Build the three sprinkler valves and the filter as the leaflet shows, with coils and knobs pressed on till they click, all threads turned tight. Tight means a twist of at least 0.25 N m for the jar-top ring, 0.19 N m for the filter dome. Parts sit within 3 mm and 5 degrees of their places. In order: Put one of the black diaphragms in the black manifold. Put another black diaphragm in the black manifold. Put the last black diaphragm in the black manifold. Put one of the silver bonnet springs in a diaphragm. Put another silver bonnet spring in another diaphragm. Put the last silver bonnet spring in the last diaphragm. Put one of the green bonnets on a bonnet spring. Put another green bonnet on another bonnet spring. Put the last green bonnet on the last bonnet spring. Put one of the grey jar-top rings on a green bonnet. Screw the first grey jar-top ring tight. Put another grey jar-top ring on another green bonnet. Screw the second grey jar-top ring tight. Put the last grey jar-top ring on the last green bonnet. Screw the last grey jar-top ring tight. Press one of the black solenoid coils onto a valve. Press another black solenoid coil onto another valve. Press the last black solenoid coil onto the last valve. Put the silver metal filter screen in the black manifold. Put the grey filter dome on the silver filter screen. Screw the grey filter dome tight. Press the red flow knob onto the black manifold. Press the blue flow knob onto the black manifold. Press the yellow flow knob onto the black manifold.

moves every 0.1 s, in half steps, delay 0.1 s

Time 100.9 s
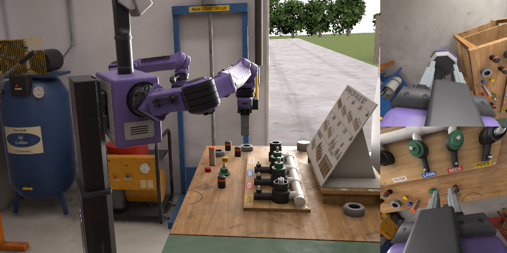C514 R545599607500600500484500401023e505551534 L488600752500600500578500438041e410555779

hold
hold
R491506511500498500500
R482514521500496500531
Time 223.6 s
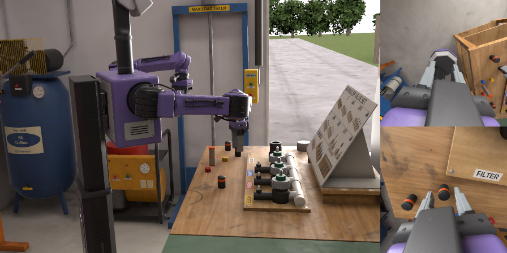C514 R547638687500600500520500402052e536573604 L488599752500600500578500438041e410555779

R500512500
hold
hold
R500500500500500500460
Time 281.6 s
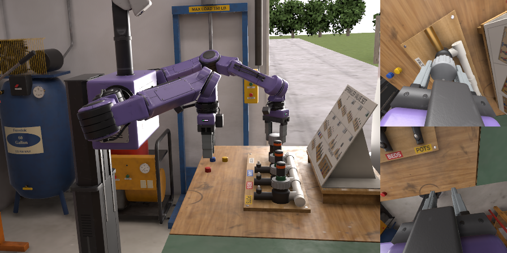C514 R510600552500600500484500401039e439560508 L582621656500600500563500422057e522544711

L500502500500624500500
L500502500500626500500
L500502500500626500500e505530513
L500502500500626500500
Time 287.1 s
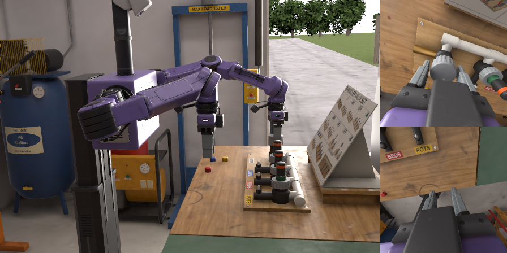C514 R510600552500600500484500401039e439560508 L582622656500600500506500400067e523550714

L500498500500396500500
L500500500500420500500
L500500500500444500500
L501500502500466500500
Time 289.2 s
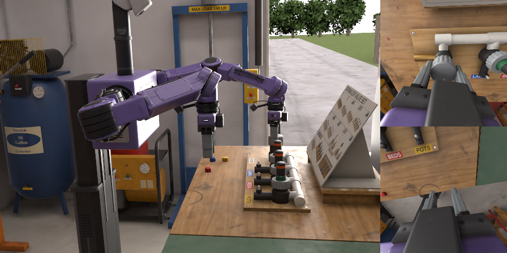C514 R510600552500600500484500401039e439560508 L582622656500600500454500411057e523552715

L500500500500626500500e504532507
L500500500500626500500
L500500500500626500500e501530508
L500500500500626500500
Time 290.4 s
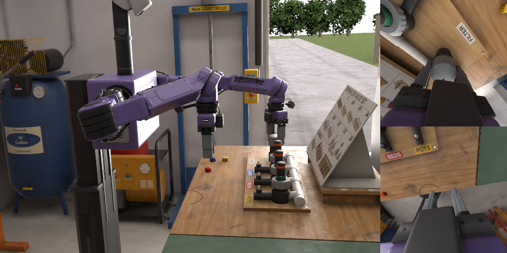C514 R510600552500600500484500401039e439560508 L582622656500600500468500595057e524566717

L500500500500626500500e497526499
L500500500500628500500
L500500500500610500500
L500500500500570500500
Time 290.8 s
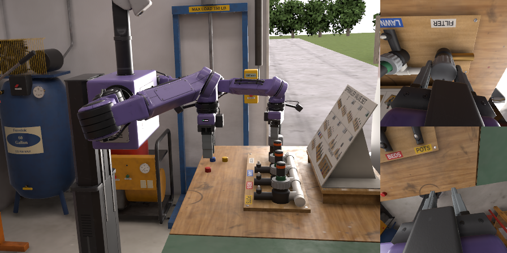C514 R510600552500600500484500401039e439560508 L582622656500600500544500590057e524571717

L500500500500530500500
hold
hold
L500500500500500500510
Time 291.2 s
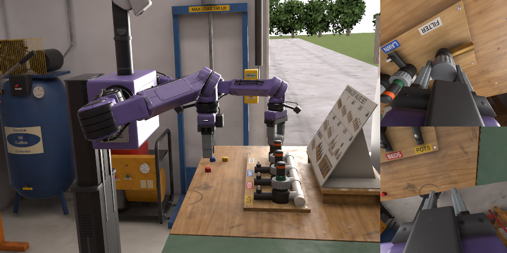C514 R510600552500600500484500401039e439560508 L582622656500600500570500572057e524572717

hold
hold
hold
L498500501500498500500
L498500501500464500500e498498505
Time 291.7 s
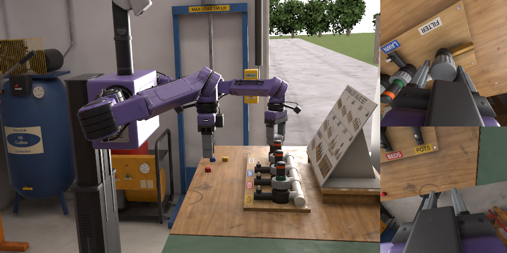C514 R510600552500600500484500401039e439560508 L582622656500600500570500572067e524572717

L500500500500420500500
L500500500500384500500e499482504
L500498500500372500500
L500498500500368500500e501480502
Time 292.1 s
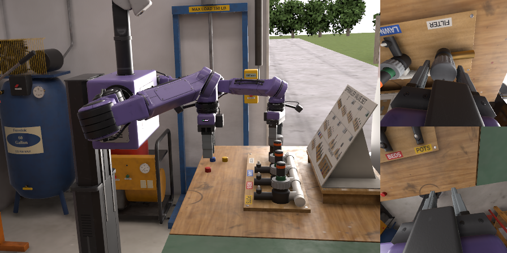C514 R510600552500600500484500401039e439560508 L582622656500600500537500593067e524570717

L500498500500368500500
L500500500500368500500e500478500
L500500500500368500500
L500500500500368500500e501480497
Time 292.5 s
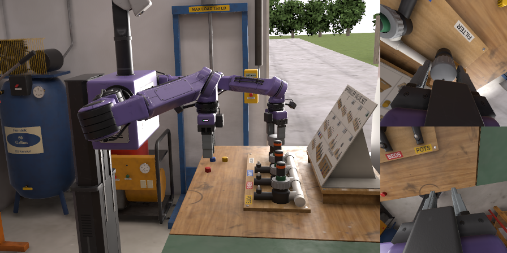C514 R510600552500600500484500401039e439560508 L582622656500600500458500591067e524566717

L500500500500368500500
L498500501500368500500
L500498500500368500500e499474496
L500498500500370500500
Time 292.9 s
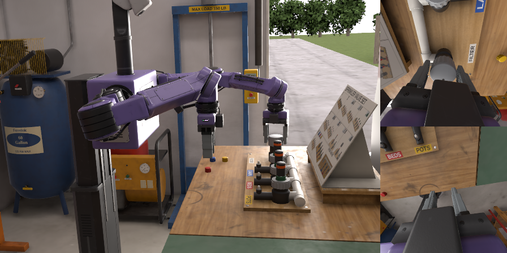C514 R510600552500600500484500401039e439560508 L582622656501600500405501531067e524561717

L500500500500370500500
L500498500500368500500e498476494
L501500502500368500500
L498500501498368501500
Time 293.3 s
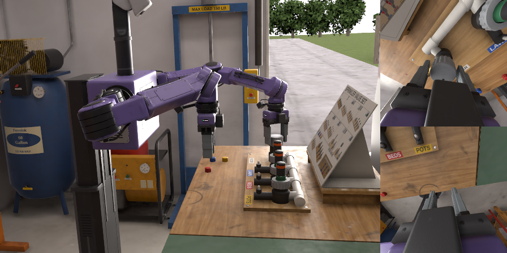C514 R510600552500600500484500401039e439560508 L582622656501600500412501452067e524556716

L501500502498368501500e499472490
L500500500498368501500
L500498500500368500500e496474489
L500498500500370500500
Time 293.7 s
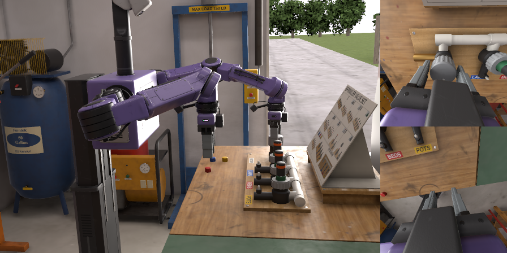C514 R510600552500600500484500401039e439560508 L582622656500600500475500403067e523552714

L498498501500370500500e496476489
L500500500500386500500
L500500500500406500500
L500500500500432500500
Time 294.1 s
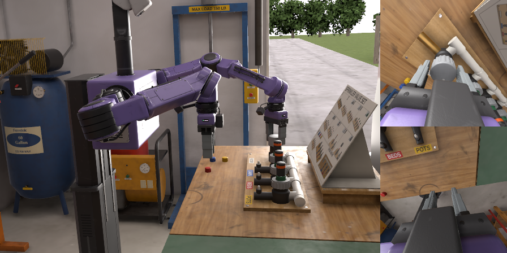C514 R510600552500600500484500401039e439560508 L582622656500600500551500414067e522547712

L500498500500454500500
L498500501500474500500
hold
hold
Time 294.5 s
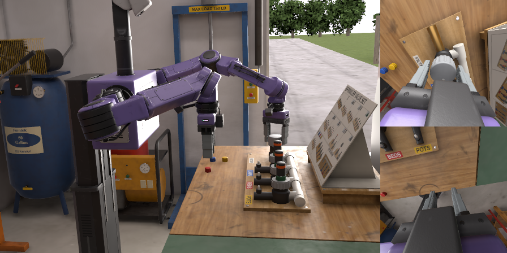C514 R510600552500600500484500401039e439560508 L582622656500600500577500436067e522544710

L500500500500500500460
L500500500500500500460
L500500500500500500460
L500500500500500500490
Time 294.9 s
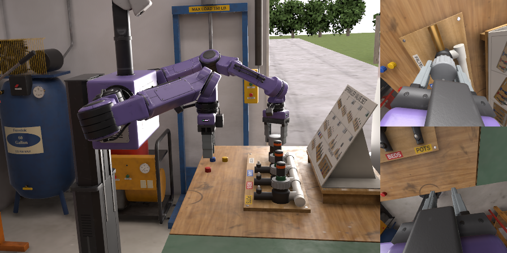C514 R510600552500600500484500401039e439560508 L582622656500600500578500437057e522544710

L500500500500504500490
L500500500500536500490e503514509
L500500500500578500500
L500500500500612500500
L500500500500626500500e506532517
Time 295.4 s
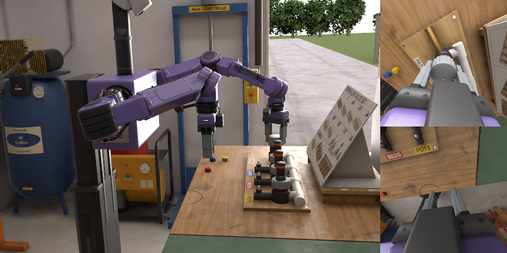C514 R510600552500600500484500401039e439560508 L582622656500600500564500423057e522546711

L500500500500628500500
L500500500500628500500
L500500500500628500500e504528511
L500500500500628500500
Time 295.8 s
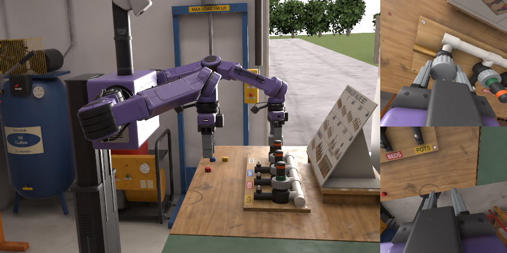C514 R510600552500600500484500401039e439560508 L582622656501600500492500400057e523551714

L500500500500628500500e505532509
L500500500500628500500
L500500500500628500500
L500500500500628500500e502526506
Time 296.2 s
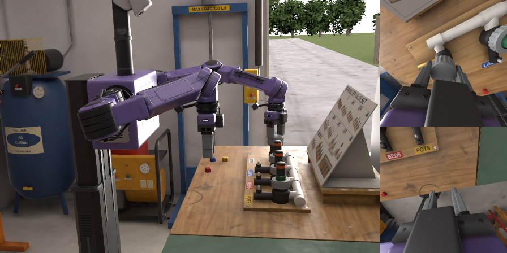C514 R510600552500600500484500401039e439560508 L582622656500600500423500436057e524556716

L500500500500628500500
L500500500500628500500e503532503
L499500498500628500500
L499500498500626500500e501526502
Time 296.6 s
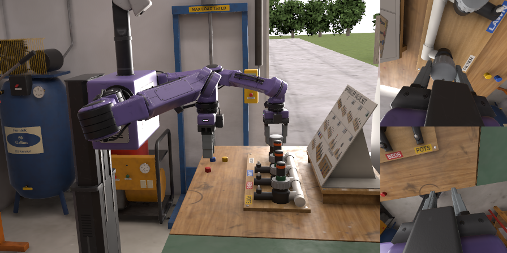C514 R510600552500600500484500401039e439560508 L582622656500600500401500510057e524560717

L499500498500626500500
L499500498500628500500e503526501
L500500500500628500500
L500500500500628500500e498530501
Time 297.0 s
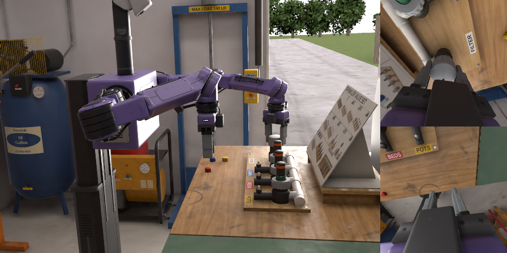C514 R510600552500600500484500401039e439560508 L582623656500600500437500578057e524565717

L500500500500618500500
L500500500500604500500
L498500501500586500500
L498500501500570500500e501514497
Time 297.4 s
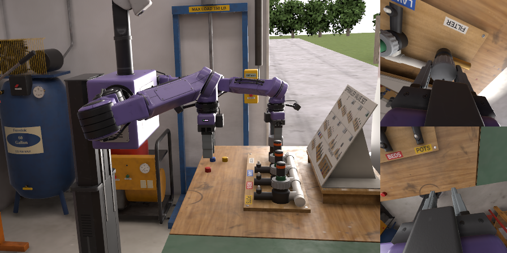C514 R510600552500600500484500401039e439560508 L582623656500600500505500600057e524569717

L498500501500556500500
L498500501500546500500
L498500501500536500500
L500500500500530500500
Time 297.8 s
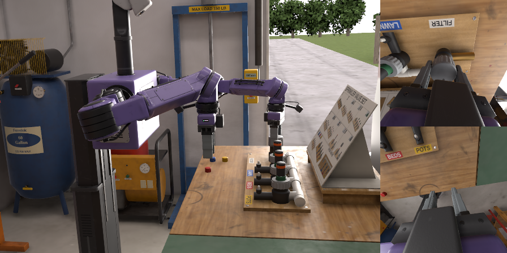C514 R510600552500600500484500401039e439560508 L582623656500600500542500591057e524571717

L500500500500522500500
L500500500500516500500
L498500501500510500500
L500500500500498500500
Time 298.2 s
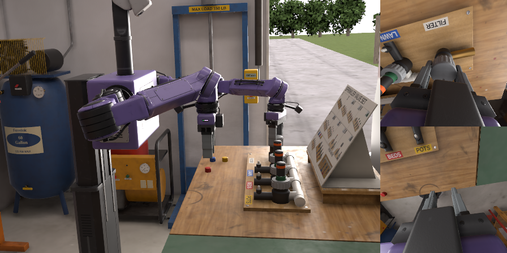C514 R510600552500600500484500401039e439560508 L582623656500600500555500584057e524571717

hold
hold
hold
hold
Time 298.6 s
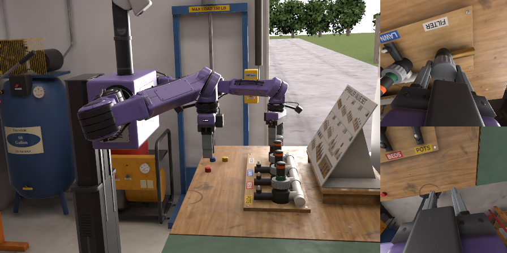C514 R510600552500600500484500401039e439560508 L582623656500600500555500583057e524571717

L500500500500498500512
hold
hold
hold
R499500504 L500500500500488500500
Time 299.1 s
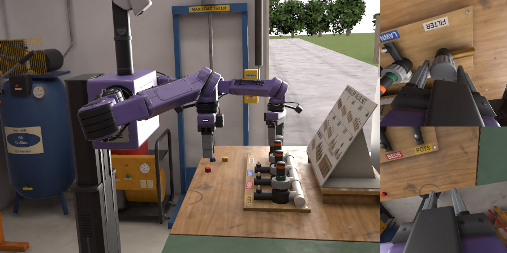C514 R510600552500600500484500401039e439560508 L582623656500600500555500584069e524571717

R501502521500498500500 L500500500500452500500
R500504542500496500509 L500500500500412500500e502486499
R502514573500492500500 L501498502500384500500
R503522596500490500500 L501498502500374500500e502480499
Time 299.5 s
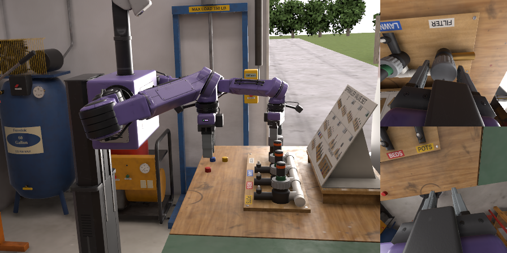C514 R510600555500600500485500401048e441560508 L582623656500600500532500595069e524569717

R505536613500488500500 L501500502500372500500
R502544618500486500500 L500500500500374500500e499480503
R503550620502486499500 L500500500500374500500
R503554620502486499500e598502538 L498500501503374501500
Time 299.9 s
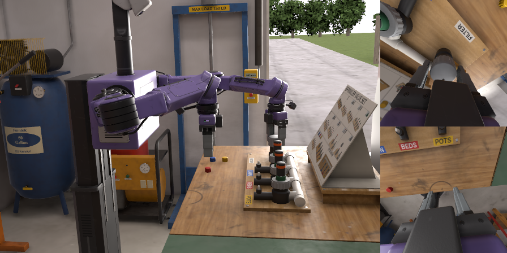C514 R510606573500600499492499400048e454557511 L582623656500600500456500590069e524565717

R503556620502486499500e602510550 L500498500501374502500e501476497
R502558618502486499500e602516558 L500496500500384500500
R502560618502486499500e599516566 L500482500500422500500
R502560618502488499500e596520575 L498462501500460500500
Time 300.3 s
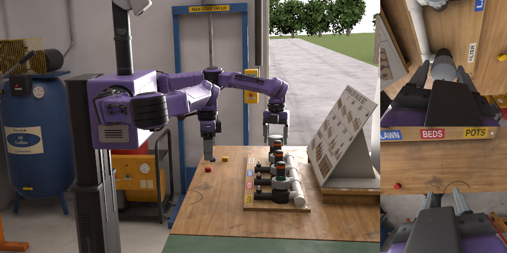C514 R511616594500600499500499400048e473557520 L582623656500600500406500534069e524561717

R502562618502488499500e590526583 L496434501500482500500
R504560617502486499500e585532593 L493410504500482500500
R504560617502486499500e577540596 L485394512500474500500
R504554615502486499500e568536599 L476386523500466500500
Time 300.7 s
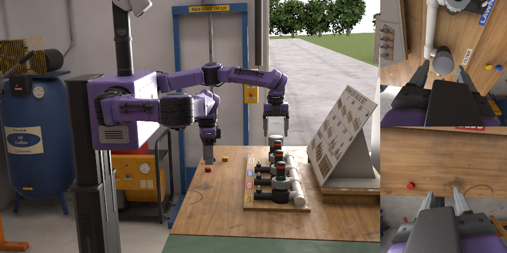C514 R512627615499600499508499400048e490561535 L581613656500600500401500514069e523556717

R500548606501488497500e552532590 L464390536500462500500
R500540593501490497500e539532584 L456398549500460500500
R501526571501492497500 L444406559501460502500
R502518550 L437420570501460502500
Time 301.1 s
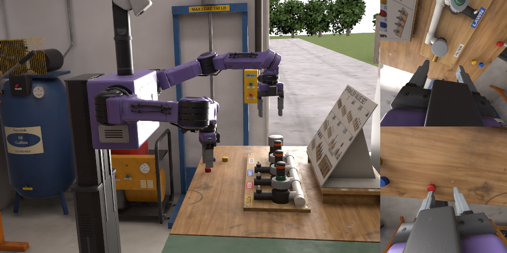C514 R512635634499600499516499401048e500567552 L576593662501600499400501491069e519544724

R501510527 L427440578501460502500
L422458586501460502500e438480589
R501500504502500499500 L417478590501460502500e433496593
L417496590501458504500e428510592
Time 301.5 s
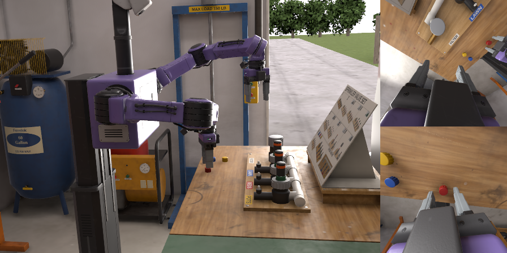C514 R512638640500600499518499402048e502569558 L564581675501600499406501467069e509537738

L416516588501458504500e427522589
L417534586501460504500
L422552580501460502500
L427564572501462502500
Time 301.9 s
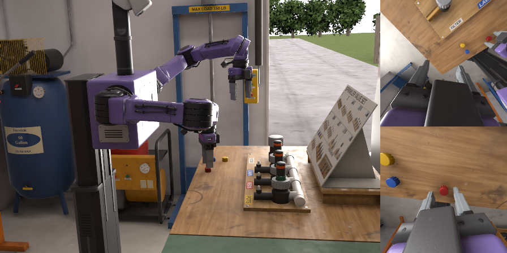C514 R512638640500600500518500402048e502569558 L549583691501600500417501444069e496540755

L437568557501464502500
L448566545501470504500
L462556532501476504500
L474542522501484502500
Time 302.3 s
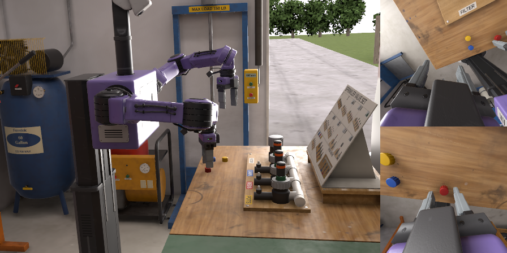C514 R512638640500600500518500402048e502569558 L538594702501600499432500427069e484550766

L485524512
L493510504500496500500
hold
hold
